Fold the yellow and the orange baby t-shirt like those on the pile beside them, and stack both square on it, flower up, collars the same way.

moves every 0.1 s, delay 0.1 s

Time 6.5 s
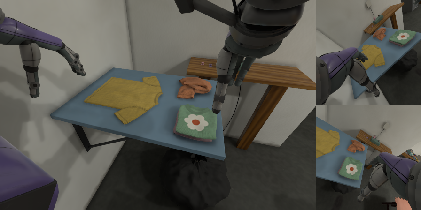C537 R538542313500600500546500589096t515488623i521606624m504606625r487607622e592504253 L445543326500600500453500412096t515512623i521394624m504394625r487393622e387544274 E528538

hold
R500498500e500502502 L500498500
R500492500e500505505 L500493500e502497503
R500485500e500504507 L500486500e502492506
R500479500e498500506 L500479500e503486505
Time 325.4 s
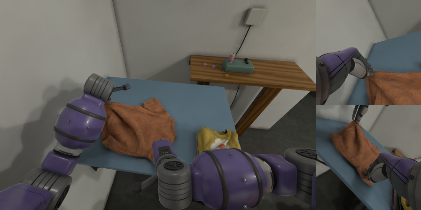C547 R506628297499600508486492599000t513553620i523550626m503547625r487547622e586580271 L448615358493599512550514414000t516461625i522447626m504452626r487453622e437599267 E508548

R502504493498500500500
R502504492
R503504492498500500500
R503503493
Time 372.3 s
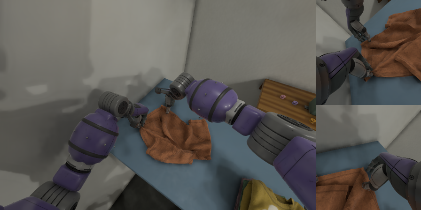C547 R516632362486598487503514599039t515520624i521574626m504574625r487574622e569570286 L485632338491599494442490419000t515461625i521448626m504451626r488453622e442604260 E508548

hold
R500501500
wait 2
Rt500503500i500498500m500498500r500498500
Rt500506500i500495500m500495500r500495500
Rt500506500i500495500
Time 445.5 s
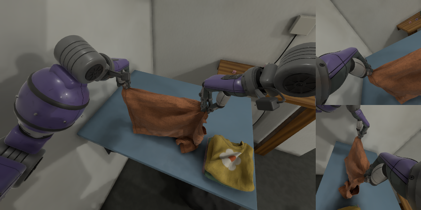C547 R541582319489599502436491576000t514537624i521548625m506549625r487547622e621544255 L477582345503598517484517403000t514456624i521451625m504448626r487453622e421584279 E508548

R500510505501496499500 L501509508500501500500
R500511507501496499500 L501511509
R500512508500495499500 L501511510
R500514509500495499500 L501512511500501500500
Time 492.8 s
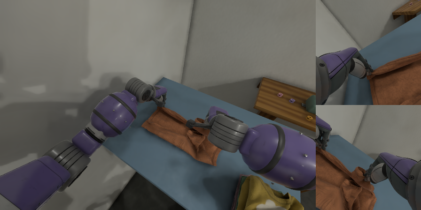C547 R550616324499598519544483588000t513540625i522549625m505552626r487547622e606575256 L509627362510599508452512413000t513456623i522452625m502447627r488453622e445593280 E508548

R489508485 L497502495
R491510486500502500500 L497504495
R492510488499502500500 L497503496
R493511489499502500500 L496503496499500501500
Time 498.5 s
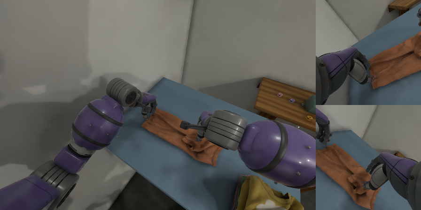C547 R543614317493600502534501594033t515523624i521571625m504571625r487571622e605575258 L496621343503600494453497412027t515474624i520432625m504432625r487432622e440599270 E508548

L500500500
hold
Rt500497500i500503500m500503500r500503500 Lt500503500i501497500m500497500r500497500
R500500502500498500500t500491500i500509500m500509500r500509500 L499500500500499500500t500509500i501492500m500491500r500491500
R500499504500496500500t500491500i500509500m500509500r500509500 L499500499500497499500t500512500i500488500m500488500r500488500
R500499506500494500500 L498500499500496498500
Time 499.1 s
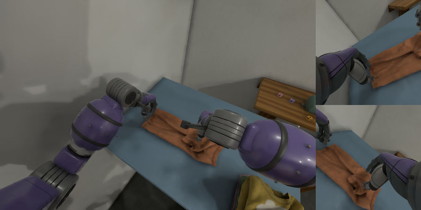C547 R543614318493600502532500595043t515518624i521576625m504577626r487577622e605574258 L496620343503600494454497411037t515479624i521427625m504427626r487426622e440599269 E508548

R500499506500493500500 L498500499500495498500
R500498507500493500500 L498500499499495498500
R499498509500493501500 L498500498499495498500
R498499510499492501500 L497500498499494498500
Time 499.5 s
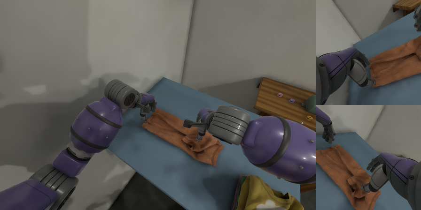C547 R543614321493600501523500597051t515514624i521580625m504580626r487581622e607573259 L495620342507600494460497408051t515486624i521420625m504420626r487419622e440600268 E508548

R498499509499491501500 L497500499500493498500
R498499510500490501500 L497500499500493498500
R497499511500490501500 L497500499499493497500
R496499512500490500500 L497501499499493497500
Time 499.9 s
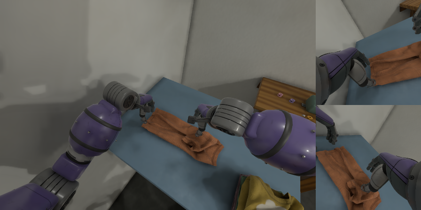C547 R542613325492600499510502600052t515514624i521580625m504581626r487581622e607571259 L494620342510599494469498405051t515486624i521420625m504420626r487419622e440601265 E508548

R495500512499489500500 L497501499499493497500
R494500513499488501500e499493508 L497500499500492497500
R493499514500488501500e499493508 L497500499499491497500
R492499514500488501500e497494509 L497500499499491497500
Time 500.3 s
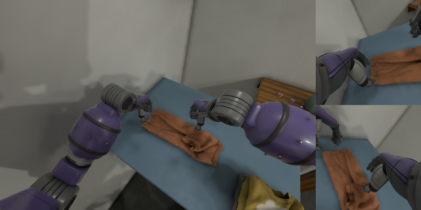C547 R539613330491600497494503600052t515514624i521580625m504581626r487581622e607568263 L493621341516599495480498402051t515486624i521420625m504420626r487419622e442603263 E508548

R491500513499488501500 L497500500499491497500
R490500513499487501500 L497500499499491497500
R488500513499487501500 L498500500499491497500
R487500514500487501500 L498500500500491497500
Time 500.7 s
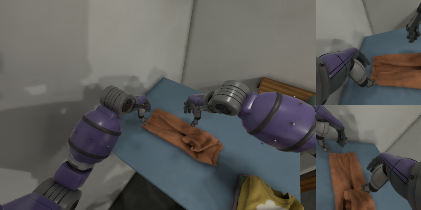C547 R535613335491599494475504597052t515514624i521580625m504581626r487581622e604567267 L492620341521598495493497400051t515486624i521420625m504420626r487419622e444604261 E508548

R485501515500487501500 L498500501500491497500
R484501516500487500500 L498500501500491497500
R483502517499487500500 L499501501500491497500
R482503518499487500500 L498501501501490497500e499501497
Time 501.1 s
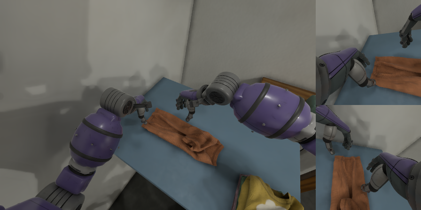C547 R529613341492599492458504591052t515514624i521580625m504581626r487581622e598566273 L491620341526597498506497400051t515486624i521420625m504420626r487419622e446605258 E508548

R481503518500487501500 L498501502501490497500e493499500
R481503517500487501500 L498501502501491498500
R481504517500487500500 L499501502500491498500
R482505517500488500500 L499502502500491497500e503501497
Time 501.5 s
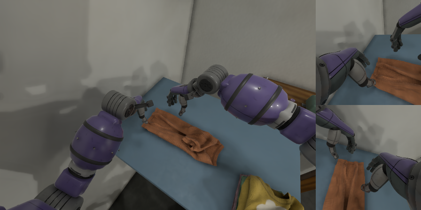C547 R521615349493599489441505581052t515514624i521580625m504581626r487581622e588565281 L491621342529596503519498402051t515486624i521420625m504420626r487419622e446605258 E508548

R483504516500489500500 L499502502501491497500e498500499
R482505515499489500500 L499502501501491498500
R482505514499490500500 L499502501501492498500e499500499
R481505514500491500500 L500502501500493498500
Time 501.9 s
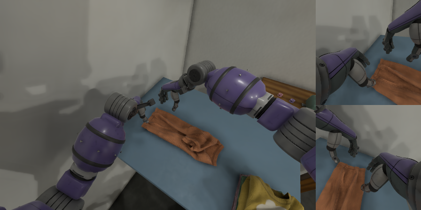C547 R514617355495599487429506570052t515514624i521580625m504581626r487581622e577564287 L490621343532594508532497405051t515486624i521420625m504420626r487419622e446605257 E508548

R480507513500493500500 L499503501500493498500
R480509512500494500500 L500503501500493498500e503502498
R482509510500495499500 L499502501501493498500e498500499
R486509507500495499500 L499502500501494498500
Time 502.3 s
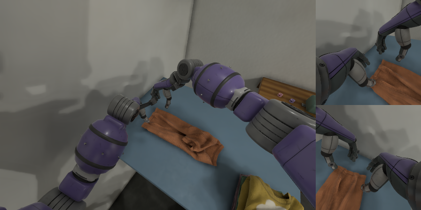C547 R506620360497599486422506562052t515514624i521580625m504581626r487581622e562563291 L490622344534593512541497409051t515486624i521420625m504420626r487419622e446606256 E508548

R490509505500495500500 L500503499501495498500e497499500
R496510502500497500500 L501505500500497499500
R499511501500498500500 L500507501
R500512500 L500509500
